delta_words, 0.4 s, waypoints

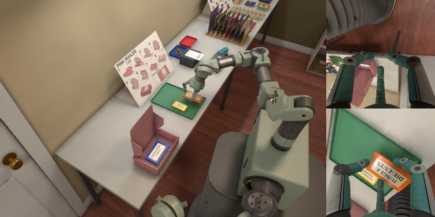R 163 1039 1034, -25 96 14, 83 29 -48, 62, tips 0 -37 147, 34 21 147, -34 20 147. L 29 930 318, 8 93 37, -18 38 -91, 35, tips 0 26 147, 23 -13 147, -22 -13 146. Base. Camera 1105, 0 75 66, 100 0 0

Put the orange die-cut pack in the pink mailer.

R up 4 near 1 tipaway 0 close 15t500500500i485496496m516496496 L right 0 tipaway 0 open 1t500500500i500500500m500500500
